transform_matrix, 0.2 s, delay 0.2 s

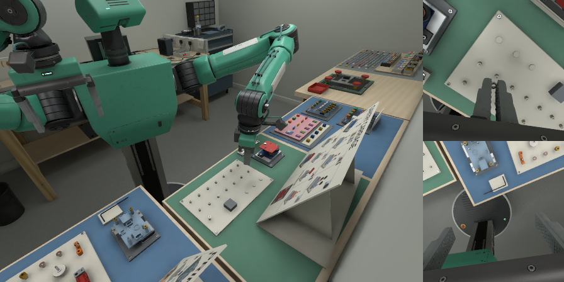R 363 -177 341, 0 0 -100, 0 -100 0, 110. L 476 254 86, 0 -1 -100, 66 -75 0, 7. Camera 891 -115 556, -71 40 -58, 52 85 -5
right matrix: 1.000 0.000 -0.003 0.363 0.000 -1.000 0.000 -0.177 -0.003 0.000 -1.000 0.341; gripper: 0.110
left matrix: 0.748 0.663 -0.002 0.476 0.663 -0.748 -0.006 0.254 -0.006 0.003 -1.000 0.086; gripper: 0.007

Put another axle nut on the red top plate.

right matrix: 1.000 -0.001 -0.002 0.363 -0.001 -1.000 -0.001 -0.177 -0.002 0.001 -1.000 0.341
left matrix: 0.228 0.974 -0.002 0.462 0.974 -0.228 -0.003 0.333 -0.004 -0.001 -1.000 0.085; gripper: 0.000
